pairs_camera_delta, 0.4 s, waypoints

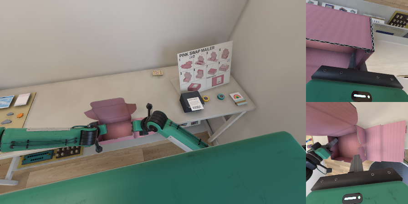R -104 148 711, -59 31 74, 80 9 59, 0. L -314 149 780, -12 -1 99, -98 16 -12, 7. Base. Head -12 55. Camera 1547, 0 -57 -82

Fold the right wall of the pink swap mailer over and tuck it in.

R: position x=+57 y=+20 z=-5 rotation rx=+14.6 ry=+8.9 rz=+0.3 | L: position x=-1 y=+2 z=+4 rotation rx=+1.1 ry=-0.3 rz=-0.1 grip=-7 | base forward=+0 left=+0 turn_left=+0.0
